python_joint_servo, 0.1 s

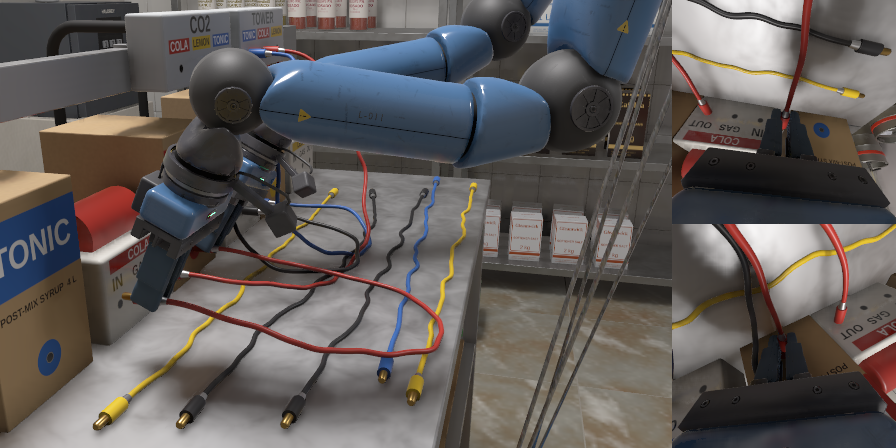R joints -36 30 53 -1 -51 43, 596 159 50, 43 30 -85, 3 94 34, 12. L joints 25 9 91 11 -76 -26, 549 388 79, 43 0 -90, 1 100 0, 12. Torso joints 753. Base. Camera 208 966 364, 24 -92 -31, -97 -25 0
right.servo_j([-0.634, 0.515, 0.920, -0.023, -0.882, 0.753])
right.gripper.move(0.012)
left.servo_j([0.435, 0.153, 1.586, 0.189, -1.335, -0.446])
left.gripper.move(0.012)
torso.move(0.753)
base.move(0.000, 0.000, 0.000)

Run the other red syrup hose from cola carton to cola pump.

right.servo_j([-0.636, 0.512, 0.926, -0.023, -0.885, 0.755])
right.gripper.move(0.022)
left.servo_j([0.401, 0.148, 1.566, 0.177, -1.305, -0.418])
left.gripper.move(0.000)
